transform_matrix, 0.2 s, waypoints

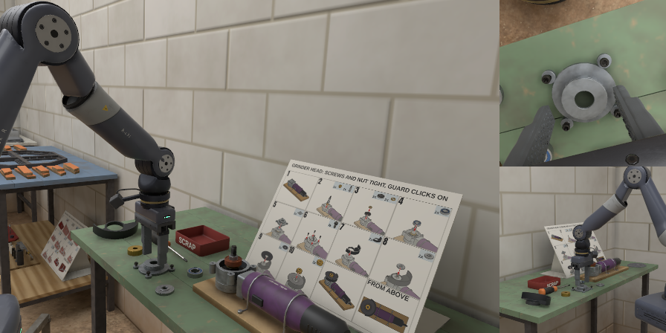R 423 250 40, 1 0 -100, -40 91 -1, 62. Camera 348 -617 411, 32 93 -17, 95 -32 6
matrix: -0.915 -0.404 0.007 0.423 -0.404 0.915 -0.003 0.250 -0.006 -0.005 -1.000 0.040; gripper: 0.062

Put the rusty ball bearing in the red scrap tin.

matrix: -0.920 -0.392 0.013 0.431 -0.392 0.920 -0.002 0.242 -0.011 -0.006 -1.000 0.074; gripper: 0.059
